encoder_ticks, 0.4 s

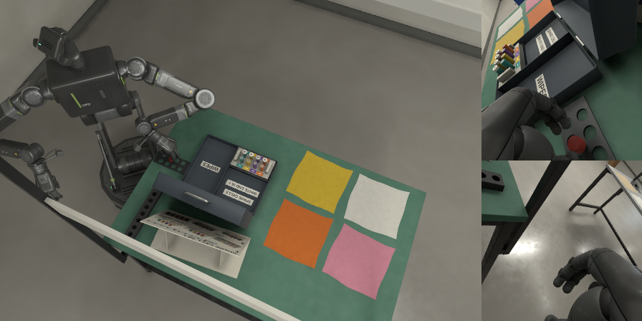R joints 32 71 -40 138 42 -77 60, 371 -269 933, 0 0 -100, 100 0 0, 36, tips 15 21 124, 23 72 126, 6 73 126, -10 40 66, -22 39 59. L joints 58 55 -86 140 31 -115 129, 313 248 871, 0 0 -100, -64 -77 0, 29, tips 15 -25 124, 24 -68 126, 6 -69 125, -10 -40 66, -21 -39 60. Torso joints 311. Base. Camera 1252 339 2564, -43 12 -90, 30 95 -1
2417,2861,1590,3620,2524,1172,2732,36,15,21,124,23,72,126,6,73,126,-10,40,66,-22,39,59,2706,2669,1068,3641,2405,742,3519,29,15,-25,124,24,-68,126,6,-69,125,-10,-40,66,-21,-39,60,311,0,0,2048

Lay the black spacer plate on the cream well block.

2417,2861,1590,3620,2524,1172,2732,36,15,21,124,23,73,126,6,73,126,-10,40,66,-21,39,59,2699,2669,1062,3635,2393,751,3518,29,15,-24,124,24,-69,126,6,-69,125,-10,-40,66,-21,-39,60,311,0,0,2048
